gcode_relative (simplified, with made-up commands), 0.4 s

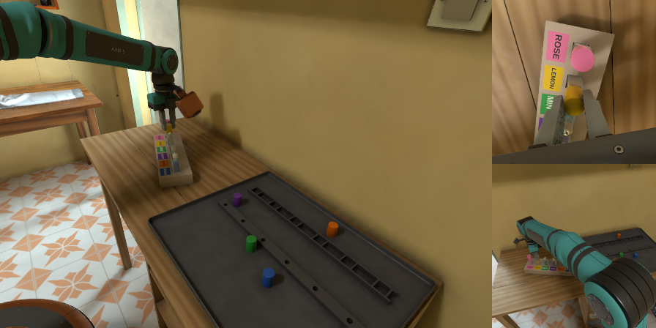R 727 245 875, 0 0 -100, 100 -1 0, 23. Camera 289 -605 1278, 60 61 -51, 73 -68 5

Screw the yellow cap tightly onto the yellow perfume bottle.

G91 G1 X0.7 Y0.1 Z-0.3 A0.1 B-0.1 C-37.4 S17.4
